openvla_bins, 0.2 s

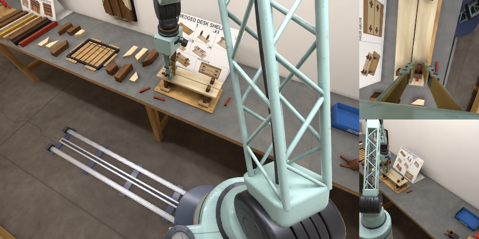R -45 -255 903, 1 51 86, -45 77 -45, 26. Base. Camera 780, 0 -51 -86

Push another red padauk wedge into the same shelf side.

128 125 123 128 128 128 37 128 128 128
